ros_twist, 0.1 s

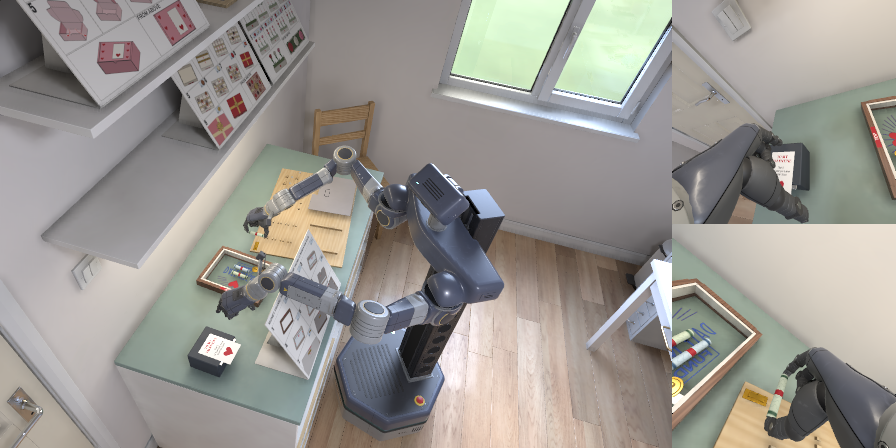R 573 -402 75, 0 0 -100, 87 -50 0, 42, tips 15 7 124, 15 83 125, 7 45 62, -10 43 56, -22 41 51. L 692 41 201, 1 -14 -99, -100 8 -2, 64, tips 15 7 125, 15 -101 125, 6 -44 74, -9 -40 66, -21 -40 60. Base. Camera 694 877 1422, -24 -67 -70, -96 25 9

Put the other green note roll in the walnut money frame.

right_twist: {linear: {x: 0.125, y: 0.191, z: -0.004}, angular: {x: -0.01, y: 0.05, z: -0.07}}
right_gripper: {position: 0.027}
right_thumb: {thumb_x: 0.000, thumb_y: 0.000, thumb_z: 0.000}
right_index: {index_x: 0.000, index_y: 0.000, index_z: 0.000}
right_middle: {middle_x: 0.000, middle_y: 0.000, middle_z: 0.000}
right_ring: {ring_x: 0.000, ring_y: 0.000, ring_z: 0.000}
right_little: {little_x: 0.000, little_y: 0.000, little_z: 0.000}
left_twist: {linear: {x: 0.000, y: 0.000, z: 0.000}, angular: {x: 0.00, y: 0.00, z: 0.00}}
left_gripper: {position: 0.064}
left_thumb: {thumb_x: 0.000, thumb_y: 0.000, thumb_z: 0.000}
left_index: {index_x: 0.000, index_y: 0.000, index_z: 0.000}
left_middle: {middle_x: 0.000, middle_y: 0.000, middle_z: 0.000}
left_ring: {ring_x: 0.000, ring_y: 0.000, ring_z: 0.000}
left_little: {little_x: 0.000, little_y: 0.000, little_z: 0.000}
cmd_vel: {linear: {x: 0.000, y: 0.000}, angular: {z: 0.00}}
